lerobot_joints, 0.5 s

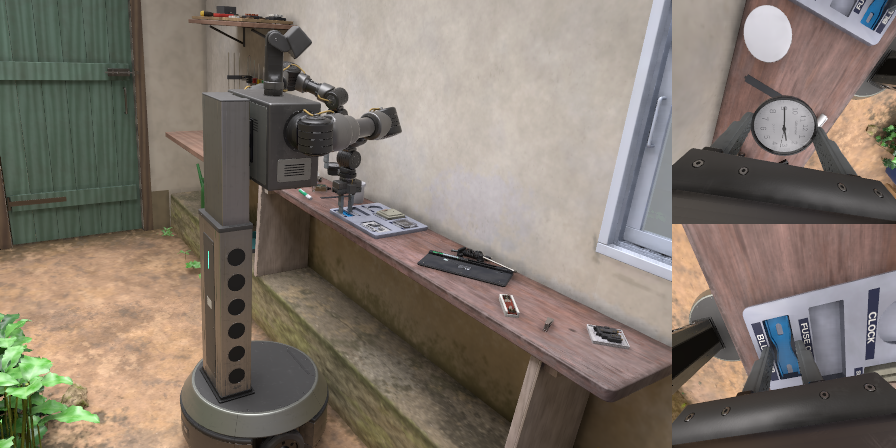R joints 92 -18 -114 84 -66 5 102, 419 98 836, 0 -1 -100, 100 2 0, 32. L joints 113 44 -122 108 -70 11 73, 501 339 959, 0 0 -100, -98 -20 0, 82. Torso joints 729. Base. Camera -716 -1680 1516, 49 80 -33, 86 -51 6
{"right_j1.pos": 92.3, "right_j2.pos": -17.9, "right_j3.pos": -114.2, "right_j4.pos": 84.1, "right_j5.pos": -65.7, "right_j6.pos": 4.9, "right_j7.pos": 101.6, "right_grip.pos": 29, "left_j1.pos": 113.3, "left_j2.pos": 43.7, "left_j3.pos": -122.1, "left_j4.pos": 108.3, "left_j5.pos": -70.2, "left_j6.pos": 11.1, "left_j7.pos": 73.3, "left_grip.pos": 74, "t1.pos": 729.3, "forward.pos": 0.0, "left.pos": 0.0, "turn_left.pos": 0.0}

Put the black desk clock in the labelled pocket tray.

{"right_j1.pos": 97.0, "right_j2.pos": -10.1, "right_j3.pos": -109.9, "right_j4.pos": 95.8, "right_j5.pos": -68.5, "right_j6.pos": 5.0, "right_j7.pos": 106.6, "right_grip.pos": 32, "left_j1.pos": 112.0, "left_j2.pos": 34.5, "left_j3.pos": -120.5, "left_j4.pos": 105.4, "left_j5.pos": -68.5, "left_j6.pos": 13.0, "left_j7.pos": 73.5, "left_grip.pos": 69, "t1.pos": 728.6, "forward.pos": 0.0, "left.pos": 0.0, "turn_left.pos": 0.0}
